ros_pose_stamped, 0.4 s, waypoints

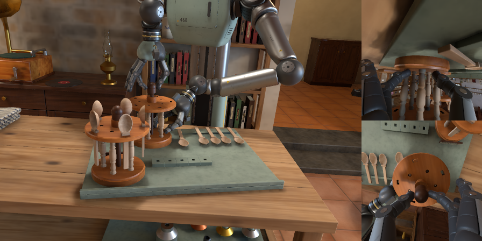R 544 16 217, -1 1 -100, 69 -73 -1, 26, tips 0 -24 145, 23 78 145, 0 20 146, -23 78 145. L 494 36 50, 77 -28 -58, 35 94 1, 44, tips 0 31 145, 23 -99 132, 0 -31 146, -23 -103 129. Base. Camera 1376 484 451, -86 -36 -35, -41 91 6
right_pose: {position: {x: 0.5436, y: 0.0160, z: 0.2166}, orientation: {x: -0.929, y: -0.370, z: 0.001, w: 0.007}}
right_gripper: {position: 0.0258}
right_thumb: {thumb_x: 0.0000, thumb_y: -0.0235, thumb_z: 0.1446}
right_index: {index_x: 0.0230, index_y: 0.0779, index_z: 0.1452}
right_middle: {middle_x: 0.0000, middle_y: 0.0200, middle_z: 0.1458}
right_ring: {ring_x: -0.0230, ring_y: 0.0779, ring_z: 0.1452}
left_pose: {position: {x: 0.4940, y: 0.0360, z: 0.0502}, orientation: {x: 0.162, y: 0.873, z: -0.078, w: 0.454}}
left_gripper: {position: 0.0443}
left_thumb: {thumb_x: 0.0000, thumb_y: 0.0314, thumb_z: 0.1449}
left_index: {index_x: 0.0230, index_y: -0.0995, index_z: 0.1320}
left_middle: {middle_x: 0.0000, middle_y: -0.0306, middle_z: 0.1464}
left_ring: {ring_x: -0.0230, ring_y: -0.1026, ring_z: 0.1289}
base: {forward: 0.0000, left: 0.0000, turn_left: 0.000}

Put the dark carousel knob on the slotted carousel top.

right_pose: {position: {x: 0.5449, y: 0.0172, z: 0.2124}, orientation: {x: -0.929, y: -0.370, z: 0.001, w: 0.006}}
right_gripper: {position: 0.0112}
right_thumb: {thumb_x: 0.0000, thumb_y: -0.0133, thumb_z: 0.1417}
right_index: {index_x: 0.0230, index_y: 0.0778, index_z: 0.1453}
right_middle: {middle_x: 0.0000, middle_y: 0.0062, middle_z: 0.1415}
right_ring: {ring_x: -0.0230, ring_y: 0.0778, ring_z: 0.1453}
left_pose: {position: {x: 0.4934, y: 0.0359, z: 0.0464}, orientation: {x: 0.164, y: 0.873, z: -0.078, w: 0.452}}
left_gripper: {position: 0.0461}
left_thumb: {thumb_x: 0.0000, thumb_y: 0.0320, thumb_z: 0.1451}
left_index: {index_x: 0.0230, index_y: -0.1028, index_z: 0.1288}
left_middle: {middle_x: 0.0000, middle_y: -0.0318, middle_z: 0.1472}
left_ring: {ring_x: -0.0230, ring_y: -0.1031, ring_z: 0.1285}
base: {forward: -0.0002, left: -0.0005, turn_left: 0.000}
